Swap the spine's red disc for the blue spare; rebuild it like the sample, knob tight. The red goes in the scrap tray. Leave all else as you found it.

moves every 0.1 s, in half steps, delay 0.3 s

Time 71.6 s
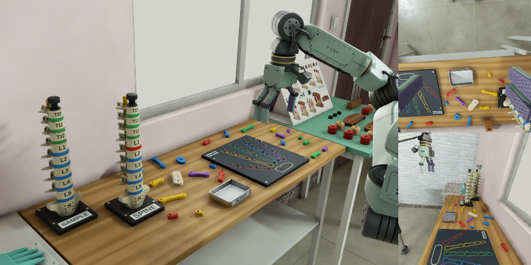C523 R557595500500600500425500434120e636577504

hold
R500494500
R500482500e500482500
R500464500e500464500
R500452500e498454499
R500450500e496454498
R500454500e498458499
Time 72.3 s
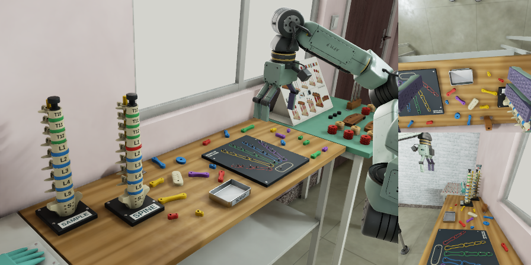C523 R557592500500600500425500434120e636576504

R500460500e500460500
R500468500e504462502
R500482500e505472503
R500494500
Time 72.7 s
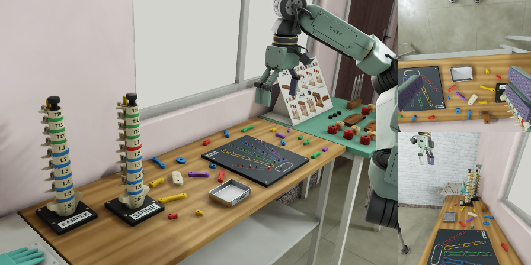C523 R557582500500600500425500434120e636566504

hold
hold
hold
R495500493504500502460
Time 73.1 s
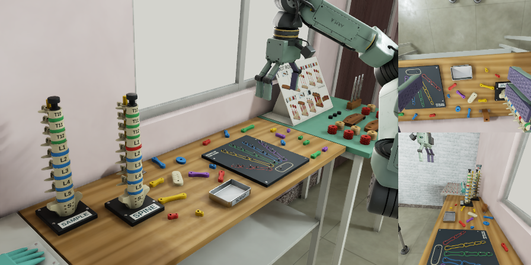C523 R557579500500600500425500434120e636561504

R487504482504498505460
R475506466509496509460
R465508456513494514460
R453512443518494517460
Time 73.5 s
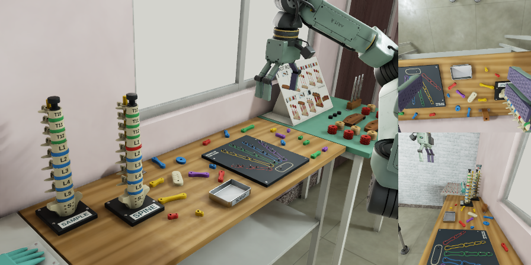C523 R556579499499600501425500434117e636561504

R450514437519494519460e478494502
R453514440517494518460e471500507
R459512449514494517461e470502509
R471508462511496513500e474502506
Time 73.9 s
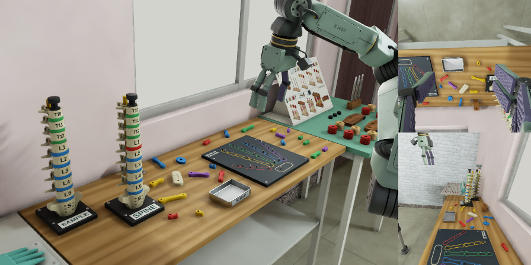C523 R548581489489599511428500431085e635559503

R482504474507496508500e481502506
R492502489503498504500
hold
R500500500
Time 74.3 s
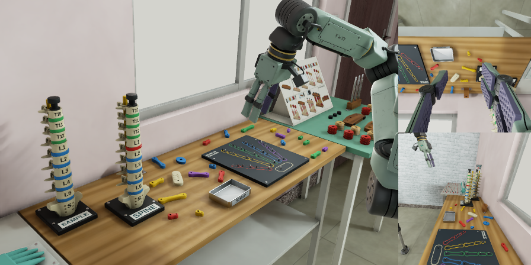C523 R541583480479596521430500428053e629559504

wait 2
B505504500
B513511500
B523519499
B532527499
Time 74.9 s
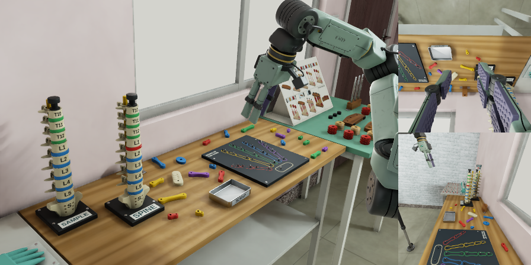C523 R540583478477595522431500428042e628559505

B539533499
B544537500
B547539499
B548540499
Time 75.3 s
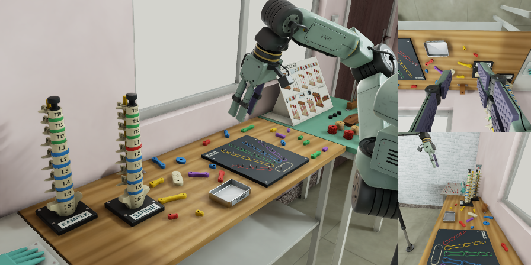C523 R530583480477595522431500428042e617559506

B546538499
B542536499
R500500500 B535530499
B529525499
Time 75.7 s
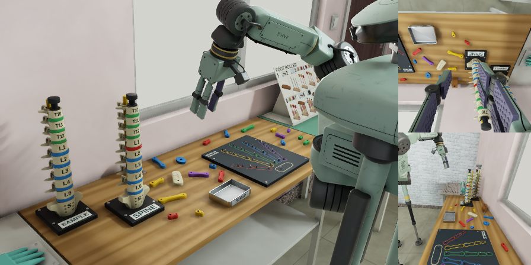C523 R505583484478595522430500428041e593559510

B520517500
B511509500
hold
hold
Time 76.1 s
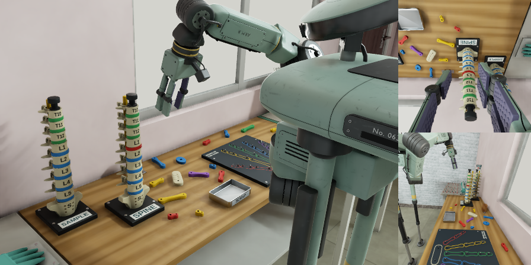C523 R484584488478595522430500428042e572559513

hold
hold
hold
hold
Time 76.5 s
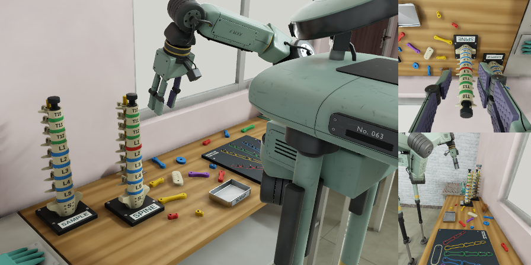C523 R481583488478595522430500428042e569559514

R493498505496500498500
R484496512494500494500e477502506
R472490523490500490500e457504509
R460486533487500486500e440504511
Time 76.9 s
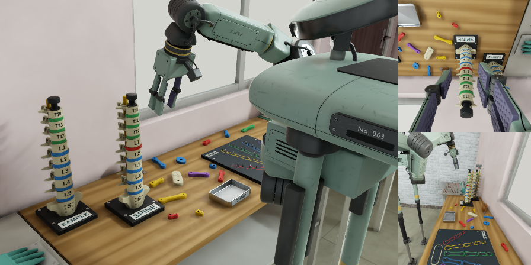C523 R481583488478595522430500428042e569559514

R449484543484500483500e426504508
R445486548483500482500e418504504
R446490546485500485500e425506500
R449494545488500489500
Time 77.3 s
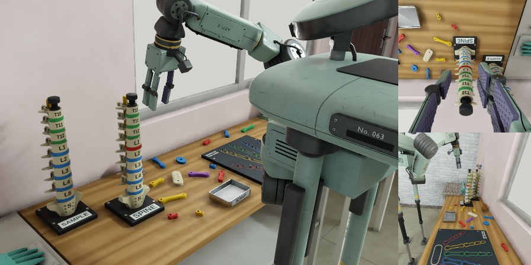C523 R475581493484598515430499428042e561560516

R458498541492500493500
R465500536495500497500
R474500527
R481500519
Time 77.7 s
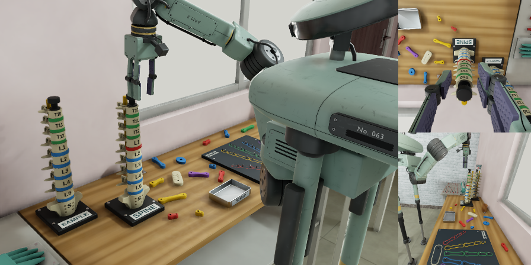C523 R464579503496600503430499428042e545561516

R489500512
R492500507
R496500503500500500500
hold
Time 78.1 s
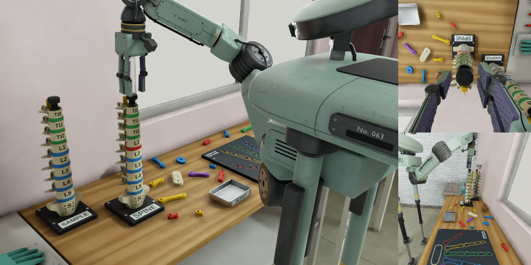C523 R458579509497600500430498428042e538562516

hold
hold
R500502500
R500504500
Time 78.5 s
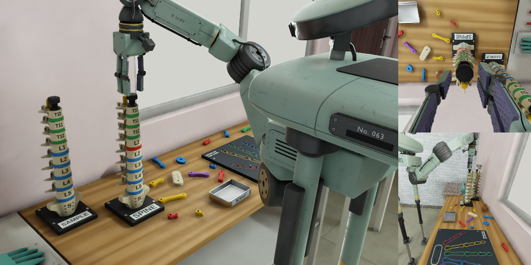C523 R457579510498600500430498428042e537562516

R499508502
R499510502499500497500
R499512502
R497512501501502498500
R499510502501502498500
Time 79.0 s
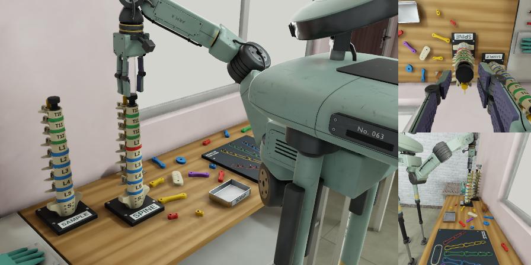C523 R457580510497600500430498428041e537563516

R500506500
hold
hold
hold
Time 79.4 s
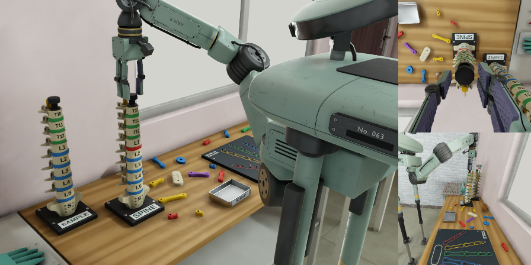C523 R457582510499600500430499429042e537563516

R500500500500542500497
R500500500500586500500e507484490
R500500500500606500500e503490495
R500500500500606500500e500498500
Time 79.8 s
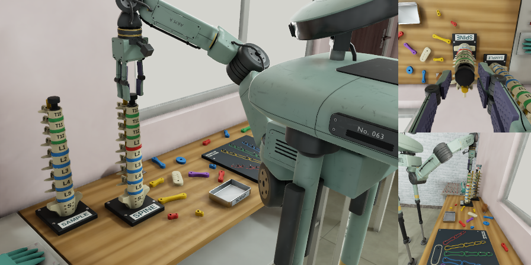C523 R457583510499600500428500431042e537564516

R500500500500608500500e500500500
R500500500499606502500e500502500
R500500500499606502500e500502500
R500500500500606500500e500500500
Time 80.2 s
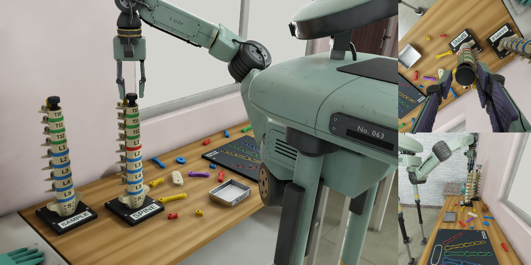C523 R457583510500600500400500499038e538561515

R500500500500608500500e500498500
R498500499500608500500e500500500
R500500500499606502500e499502502
R500500500500608500500e500502500
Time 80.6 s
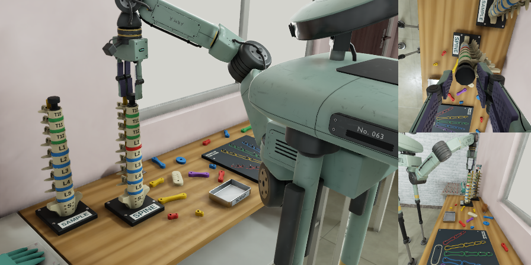C523 R457583510500600500428500569038e538562515

R500500500500608500500e500500500
R500500500500608500500e500500500
R500500500500608500500e502500501
R500500500500606500500e500500500
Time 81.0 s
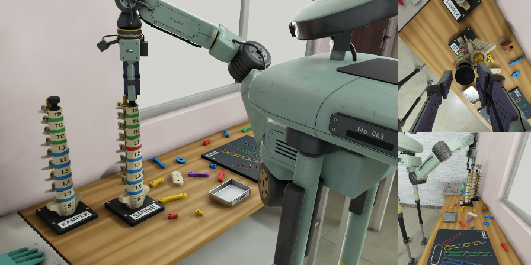C523 R457583510500600500497500600038e538562515

R500500500500606500500e500500500
R500500500502604501500e500500500
R500500500502606501500e503500499
R500500500499608502500e500500500
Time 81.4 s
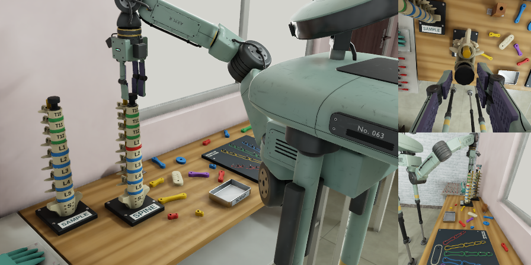C523 R457583510500600500568500573038e537561515

R500500500499606502500e500502500
R500500500500606500500e500500500
R500500500500606500500e498500499
R500500500500608500500e500500500
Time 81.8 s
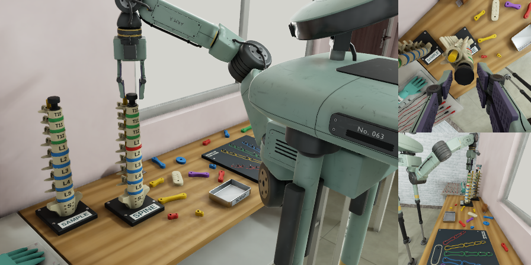C523 R457583510500600500600500504038e538562515

R500500500500606500500e500500500
R500500500500602500480e500500500
R500500500499580502500e499502502
R500500500499552502500
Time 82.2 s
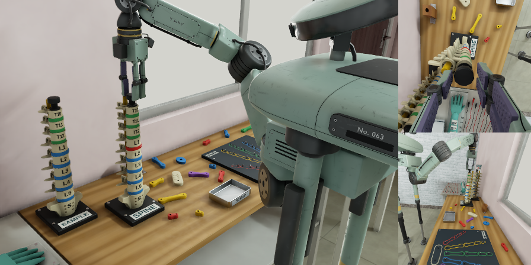C523 R457583510500600500575500433038e538562515

R500500500500524500500
hold
hold
hold
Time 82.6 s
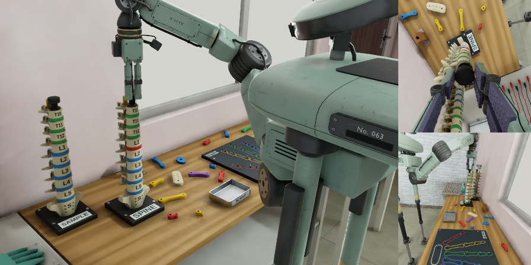C523 R457583510499600500533500405030e538561515

hold
R501500498500486500500
R501500498500466500500
R501500498500430500500
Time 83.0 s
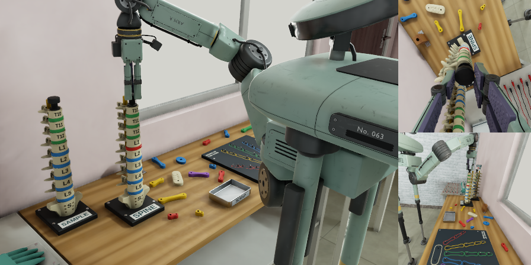C523 R457583510500600500532500405029e538561515

R501500498501400498500e491516509
R501500498501386498500e496506503
R501500498501382498500e500500500
R503500499501382498500e500500500
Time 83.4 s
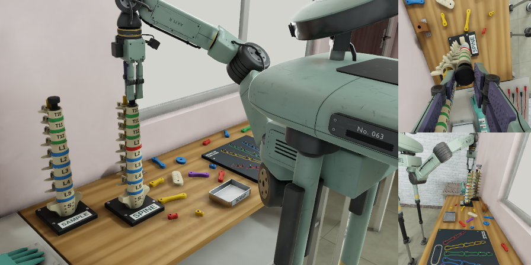C523 R457583510499600500561501421029e537563516

R503500499501382498500e500500500
R503500499501384498500e500498500
R501500498501384498500e500498500
R501500498501382498500e498498499
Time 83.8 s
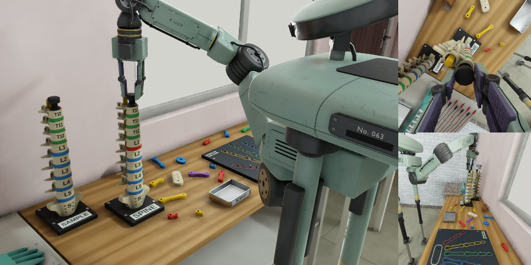C523 R457583510499600500600501493029e536564516

R500500500501382498500e499498497
R502500501501384498500e499498497
R502500501501384498500e498498499
R500500500503382499500e498498499
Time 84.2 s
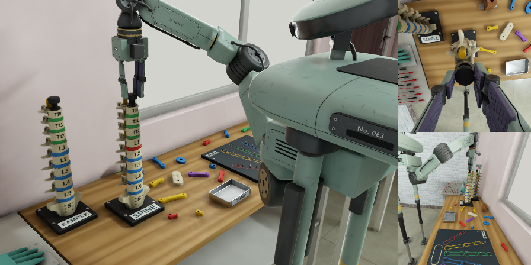C523 R457583510499600500572501569029e537564517

R501500498503384499500e498498499
R500500500503386499500e499498497
R500500500503386499500e501498498
R500500500503386499500e501498498
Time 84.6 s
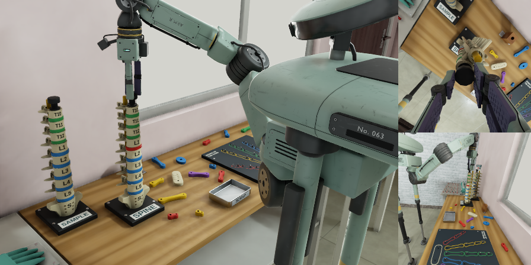C523 R457582510499600499506501600029e537564517

R500500500503386499500e503498499
R500500500502386501500e503498499
R500500500502384501500e503500499
R500500500502384501500e502500501
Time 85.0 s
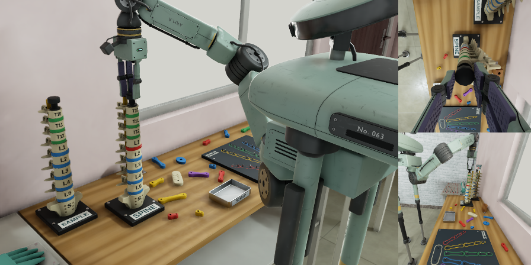C523 R457582510500600499423501564029e536564516

R500500500502384501500e504500502
R500500500500386500500e504500500
R500500500500386500500e503500499
R501500498500386500500e502500501
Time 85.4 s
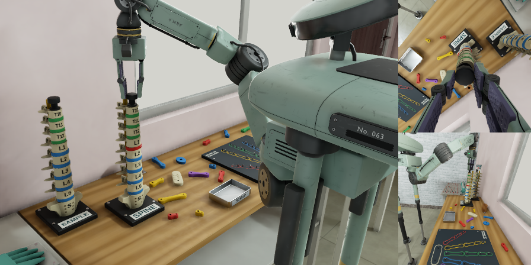C523 R457582510500600500401500485029e536564516

R501500498500382500500e502500501
R501500498500382500500e500500500
R501500498500392500500e500500500
R501500498500430500500
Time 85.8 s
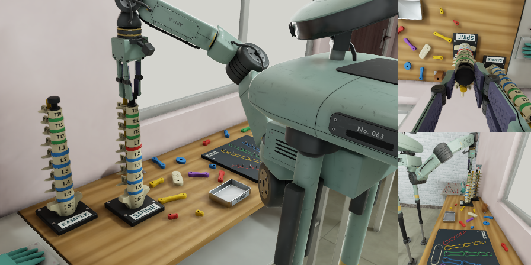C523 R457582510500600500444500417029e536563516

hold
R501500498500496500500
hold
R501500498500500500510
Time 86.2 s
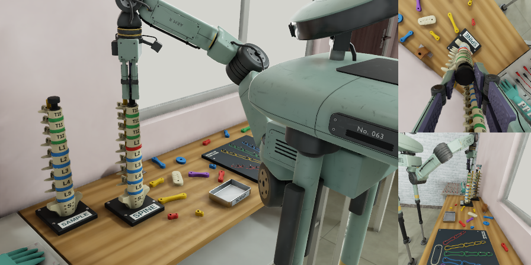C523 R457582510499600500503500400029e536564516

hold
hold
hold
R499500502500508500500
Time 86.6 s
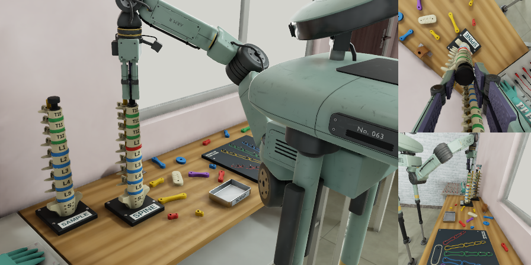C523 R457582510499600500504500400033e536564516

R500500500500548500500e502494496
R500500500500590500500
R500500500500612500500e507486492
R500500500500614500500e505494496
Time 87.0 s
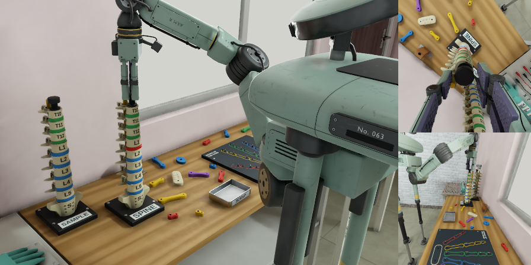C523 R457582510499600500502500400039e536564516

R500502500499612502500e500500500
R500500500499616502500e502502501
R500500500499616502500e499502502
R500500500500616500500e500500500
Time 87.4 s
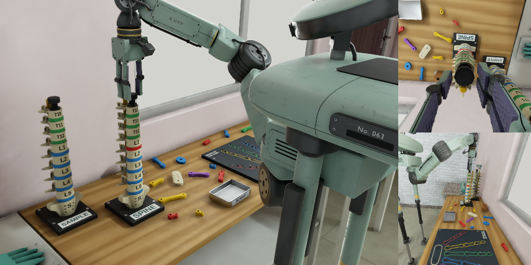C523 R457582510500600501427500431039e537561515

R500500500500616500500e500500500
R500500500500614500500e500500500
R500500500499616502500e499502502
R500500500499614502500e502502501
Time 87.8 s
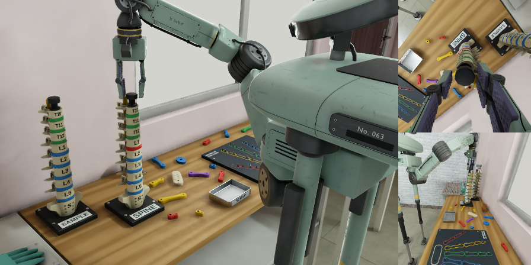C523 R457582510500600500400500508039e538562515

R500500500499616502500e502500501
R500500500500614500500e500500500
R500500500500614500500e500500500
R500502500500616500500e500500500
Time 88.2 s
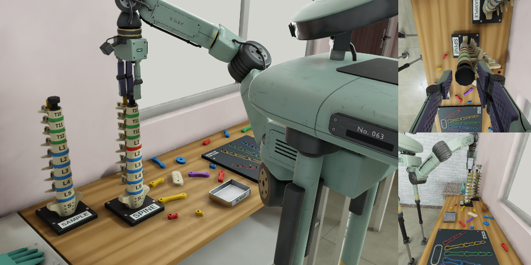C523 R457582510500600500440500580039e538562515

R500500500499616502500e500500500
R500500500499616502500e500500500
R500500500500614500500e500500500
R500500500500614500500e500500500
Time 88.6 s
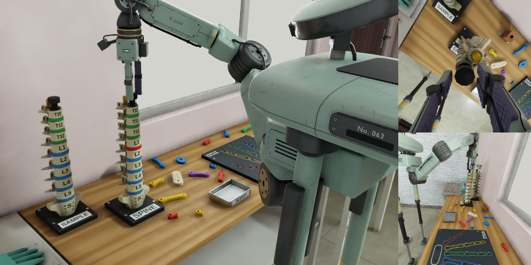C523 R457583510500600500519500598039e537562515

R500500500500614500500e500500500
R500500500500616500500e500500500
R500500500500614500500e500500500
R500500500500616500500e500502500
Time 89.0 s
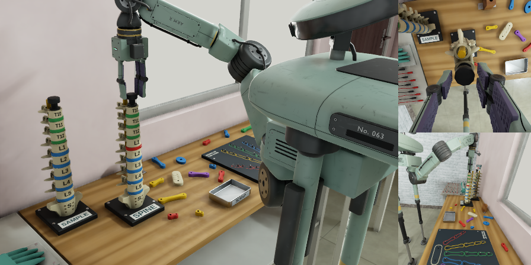C523 R457583510500600500586500552039e538562515

R500500500499614502500e500502500
R500500500499614502500e500500500
R500500500500616500500e500500500
R500500500500608500480e500500500
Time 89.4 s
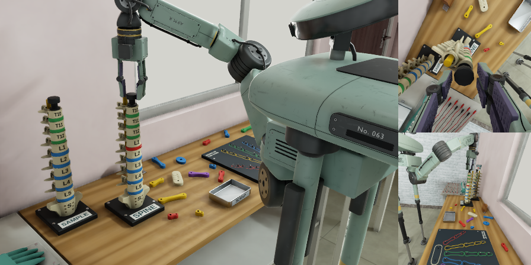C523 R457583510500600500596500472039e537562515

R500502500500582500500e500500500
R500500500500552500500
R500500500500526500500e500500500
hold
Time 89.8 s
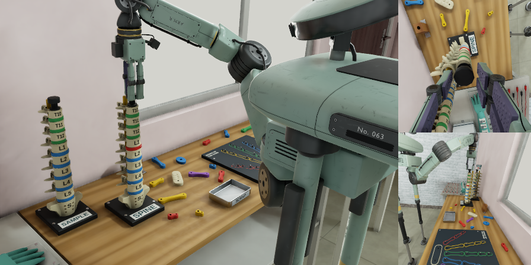C523 R457583510500600500553500415039e538562515

hold
hold
hold
R501500498500484500500
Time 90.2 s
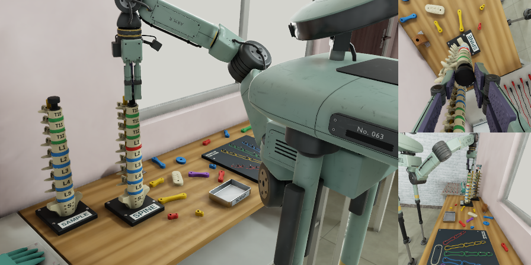C523 R457583510500600500531500405030e538562515

R501500498500464500500
R501500498500432500500
R501500498500402500500e494510506
R501500498501388498500e497502501
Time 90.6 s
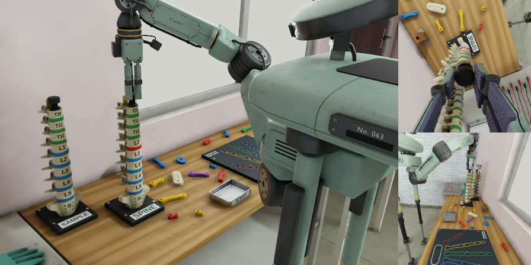C523 R457583510500600500538500408029e538562515

R501500498501386498500e500498500
R501500498501382498500e500498500
R501500498500384500500e500500500
R501500498501384498500e501500498
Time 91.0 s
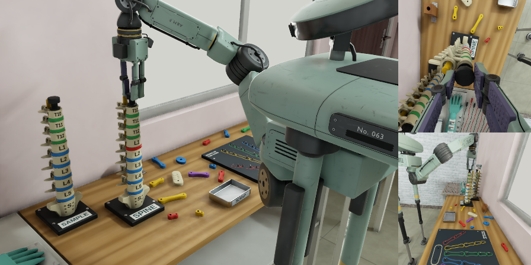C523 R457583510500600500588500453029e536564516

R501500498501382498500e498498499
R501500498501382498500e500498500
R501500498501384498500e498500499
R503500499501382498500e498500499
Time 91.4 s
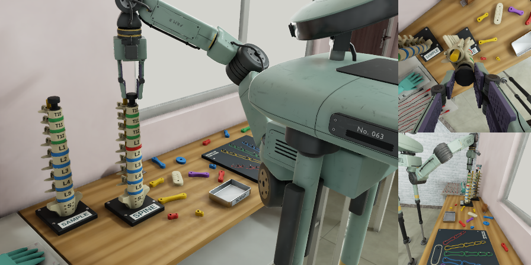C523 R457583510499600500594500534029e536564516

R503500499501384498500e498498499
R501500498501382498500e499496497
R500500500501384498500e499496497
R500500500503384499500e498498499
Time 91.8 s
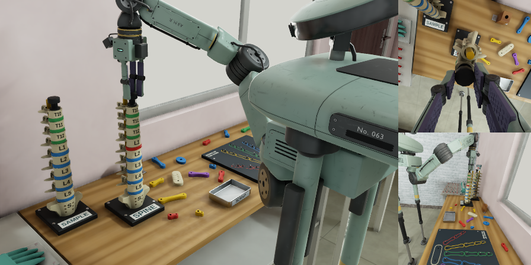C523 R457583510499600500538501593029e537564517

R500500500503382499500e498498499
R500500500503386499500e499498497
R500500500503384499500e501498498
R500500500502386501500e503498499
